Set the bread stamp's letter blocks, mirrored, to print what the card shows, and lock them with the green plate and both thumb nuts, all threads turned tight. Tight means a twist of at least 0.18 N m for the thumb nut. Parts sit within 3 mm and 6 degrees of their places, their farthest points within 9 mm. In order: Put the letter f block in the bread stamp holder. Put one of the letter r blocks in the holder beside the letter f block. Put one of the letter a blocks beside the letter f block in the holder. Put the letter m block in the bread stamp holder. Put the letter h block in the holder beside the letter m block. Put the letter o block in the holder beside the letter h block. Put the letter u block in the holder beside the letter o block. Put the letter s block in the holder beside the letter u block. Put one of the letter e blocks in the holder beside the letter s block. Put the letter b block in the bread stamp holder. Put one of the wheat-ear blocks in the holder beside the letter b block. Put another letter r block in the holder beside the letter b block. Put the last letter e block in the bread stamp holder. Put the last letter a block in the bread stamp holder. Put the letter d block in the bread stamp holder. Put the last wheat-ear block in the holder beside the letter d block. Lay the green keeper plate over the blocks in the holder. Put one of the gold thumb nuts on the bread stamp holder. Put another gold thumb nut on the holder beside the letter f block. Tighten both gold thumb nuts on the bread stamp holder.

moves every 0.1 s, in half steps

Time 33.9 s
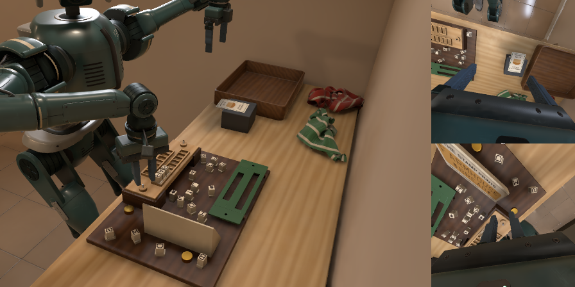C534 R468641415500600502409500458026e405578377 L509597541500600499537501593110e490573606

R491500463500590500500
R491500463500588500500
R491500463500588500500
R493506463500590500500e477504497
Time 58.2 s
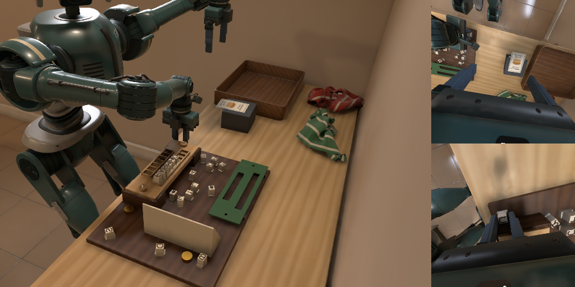C534 R484670498499600500591501458026e464593430 L509597541500600499537501593110e490573606

hold
hold
R500500500500500500474
hold
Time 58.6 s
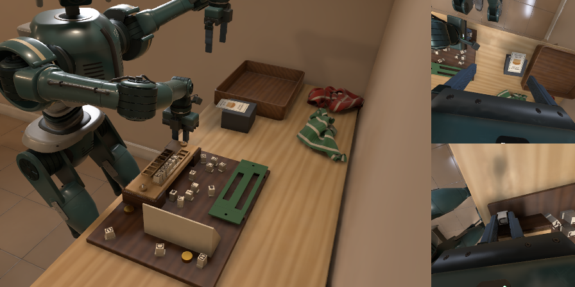C534 R484671498499600500591501458020e464593430 L509597541500600499537501593110e490573606

hold
hold
hold
hold
R500482500
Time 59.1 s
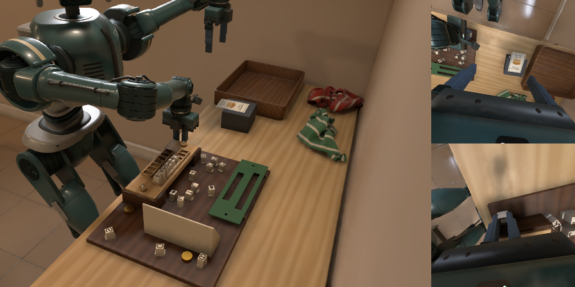C534 R484671498499600500591501458017e464593430 L509597541500600499537501593110e490573606

R500462500
R500440500
R499428496
R500426484
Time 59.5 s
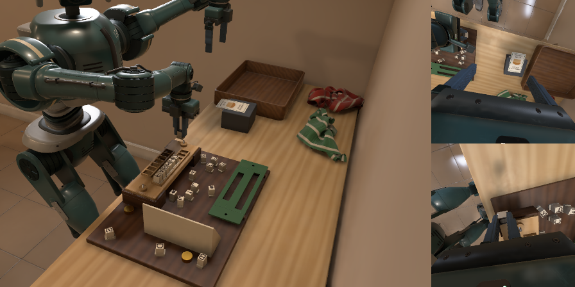C534 R484657497499600501591501458017e463587428 L509597541500600499537501593110e490573606

R499434464498500502500
R500460431497498505500
R502484403497498507500
R502496391497500507500e457492423
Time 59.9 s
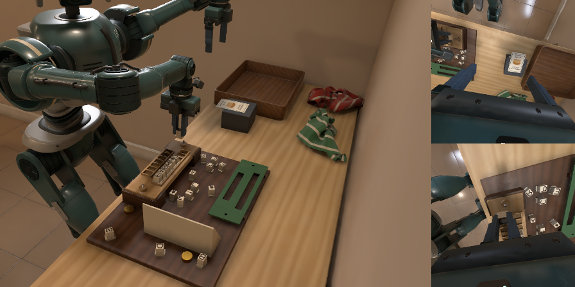C534 R484649481496600499591504459017e458582417 L509597541500600499537501593110e490573606

R503500393495498507500
R501500421
R501500451496500503500
R501500476
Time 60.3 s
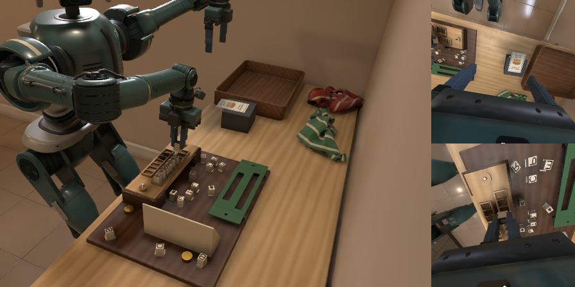C534 R484649465493600497591505460017e450581405 L509597541500600499537501593110e490573606

hold
hold
hold
hold
R500518500
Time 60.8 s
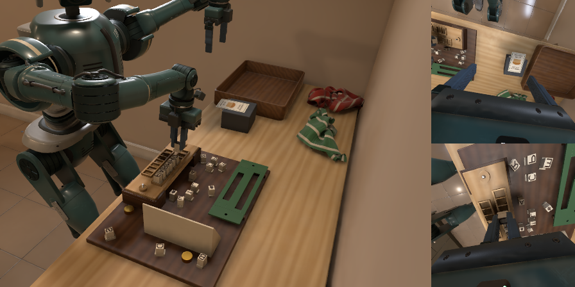C534 R484649465493600497591505459017e450581405 L509597541500600499537501593110e490573606

R500534500
R500534500
R500524500
R502514500
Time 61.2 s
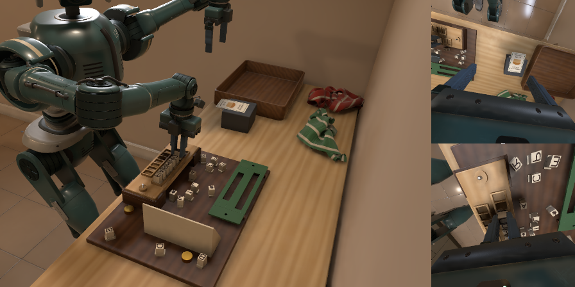C534 R484656465493600496591505459017e451585405 L509597541500600499537501593110e490573606

R504506501
R502504502502500498500
R500506500505500495500
R500510500507500491500
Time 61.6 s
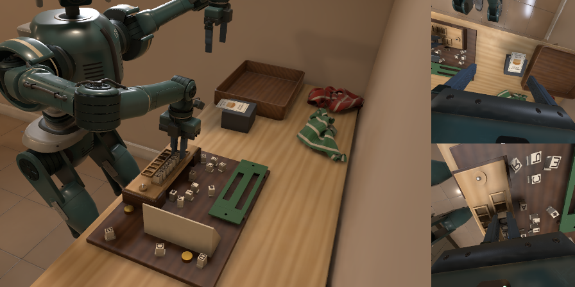C534 R485657465495600499591504459017e450586404 L509597541500600499537501593110e490573606

R500510500505500491500
R500506500503500495500
hold
hold
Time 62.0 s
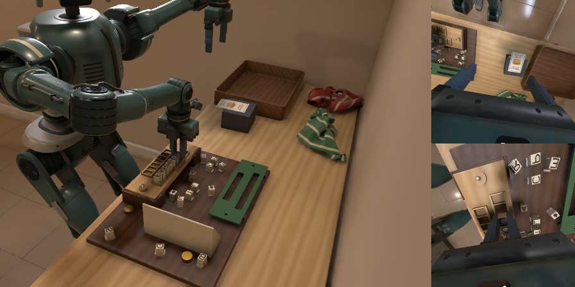C534 R485658465499600501591502459017e449587402 L509597541500600499537501593110e490573606

R500500500500500500510
R500498500500500500509
R500484500
R500470500
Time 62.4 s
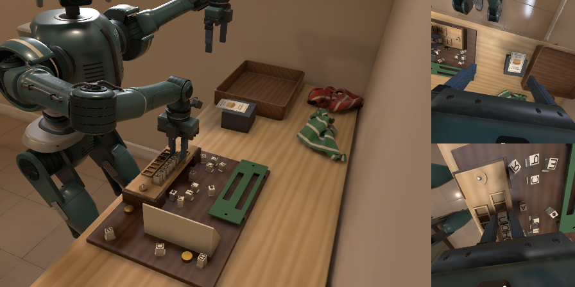C534 R485656465499600501591501459026e449586402 L509597541500600499537501593110e490573606

R497470496500498500500
R494476489500496500500
R481486466500488500500
R467496442500478500500
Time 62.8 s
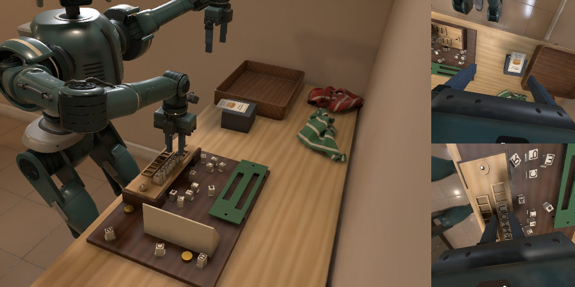C534 R482652460499600501594501466026e445583399 L509597541500600499537501593110e490573606

R456500419500470500500
R448500404500464500500e409500432
R445500399500462502500e400500438
R445500401500462502500e395504446
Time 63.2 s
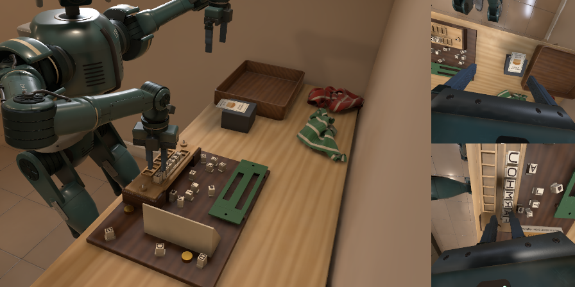C534 R472652442499600501599501488026e427584384 L509597541500600499537501593110e490573606

R443502399500462500500
R445502401500462500500
R445504399498462500500
R445512399498462500500
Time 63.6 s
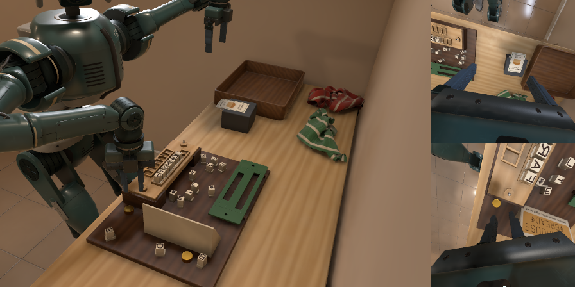C534 R460652420499600502599500517026e401587375 L509597541500600499537501593110e490573606

R446534403498464500500
R451556410500466502500
R462558431500474502500
R476544457498482500500
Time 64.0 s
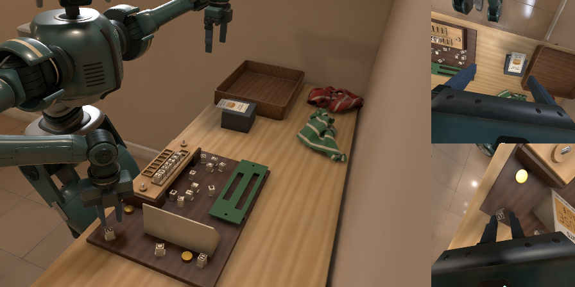C534 R448664400499600502591500541026e381593375 L509597540500600499537501593110e490573606

R491522481
R497508494
hold
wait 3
R502498502
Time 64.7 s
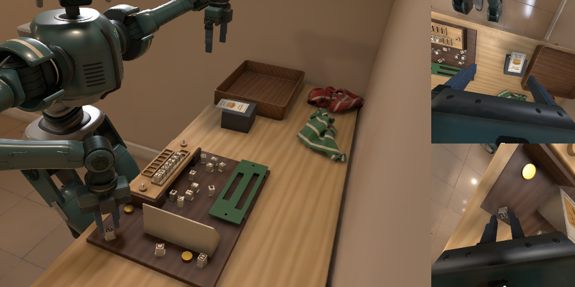C534 R448665398499600501590500543026e379594375 L509597541500600499537501593110e490573606

hold
hold
hold
R500518500
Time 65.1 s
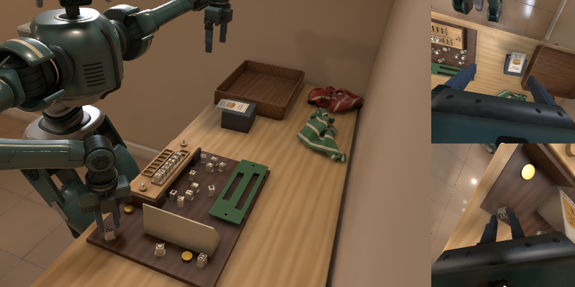C534 R448665398499600501590500543026e380594375 L509597541500600499537501593110e490573606

R498534500
R498530500
R500516500
R500508500
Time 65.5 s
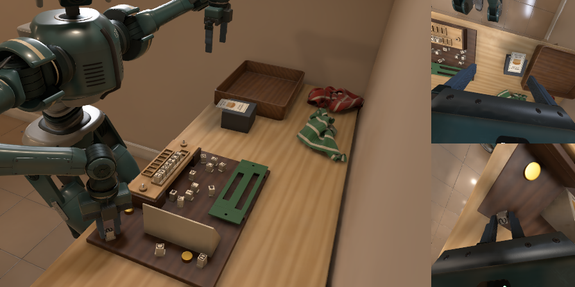C534 R448671398499600501590501543026e381595375 L509597541500600499537501593110e490573606

hold
hold
R500500500500498500474
hold
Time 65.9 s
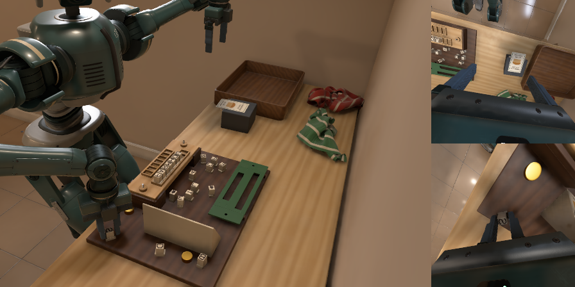C534 R448671398499600501590501544020e381595375 L509597541500600499537501593110e490573606

hold
hold
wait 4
R498500498
hold
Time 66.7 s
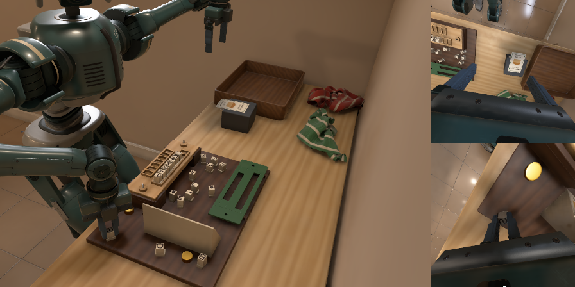C534 R448671398499600501590501544017e381595375 L509597541500600499537501593110e490573606

hold
hold
R508482511500504500500e510490497
R516462528500510500500e522486499
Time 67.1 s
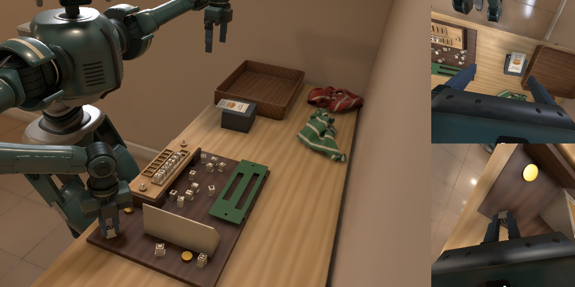C534 R449668400499600501591500542017e381594375 L509597540500600499537501593110e490572606

R529442550498518500500e544480498
R538428569498524500500e566474498
R544420583498528500500e583464502
R547426586498530502500
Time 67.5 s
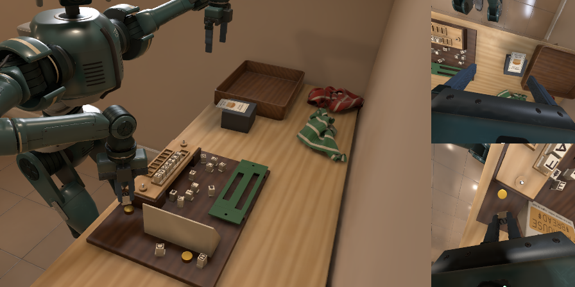C534 R457653416499600499597502524017e394588375 L509597541500600500537501593110e490572606

R547450586498530502500
R547474586498532500500
R547492584498532500500
R547498586500530500500e601480542
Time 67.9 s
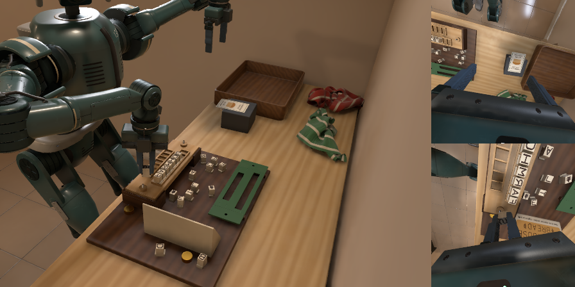C534 R468647435496600497600504501017e418583380 L509597541500600500537500593110e490572606

R547500586500530500500
R547500586498532500500
R547502586498532500500
R547500586500530500500
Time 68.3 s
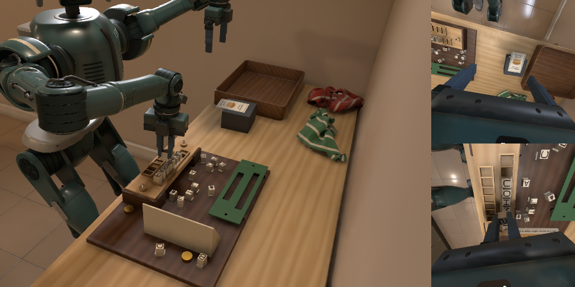C534 R478647454495600497597505478017e438580393 L509597541500600500537500593110e490572606

R544502583500528502500e571494569
R541504577498528500500
R531508558498522500500
R519510536500512500500
